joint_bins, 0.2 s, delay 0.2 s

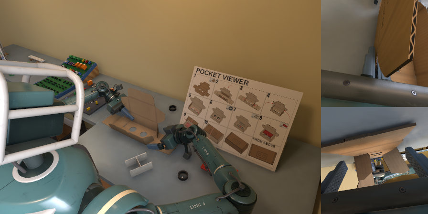R joints 75 36 -87 89 -52 43 -62, 491 17 23, -2 86 -50, -100 -2 0, 110. L joints 57 49 -53 72 -55 77 -78, 534 206 27, 1 -87 -50, -100 -2 1, 2. Torso joints 253. Base. Camera -78 -476 744, 62 51 -60, 59 -80 -7

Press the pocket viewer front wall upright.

128 127 127 128 127 126 129 255 128 128 128 128 128 128 128 6 128 128 128 128
